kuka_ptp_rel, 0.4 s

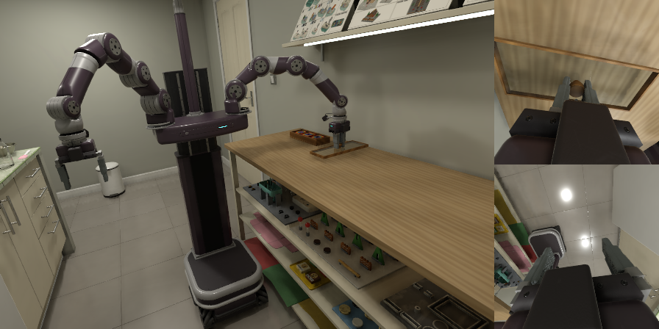R joints 38 42 2 90 0 46 -38, 426 -469 189, 0 0 -100, 0 -100 0, 94. L joints 65 51 31 56 0 41 -63, 273 633 46, 0 0 -100, 3 -100 0, 27. Torso joints 793. Base. Camera 1365 -305 478, -88 34 -33, 40 91 -10

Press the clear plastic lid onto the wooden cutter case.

R: PTP_REL {A1 -0.06, A2 0.00, A3 -0.01, A4 -0.02, A5 -0.03, A6 0.02, A7 0.08}
L: PTP_REL {A1 5.83, A2 -6.86, A3 1.67, A4 5.28, A5 0.17, A6 -0.11, A7 9.94}
L: GRIP(0.5)
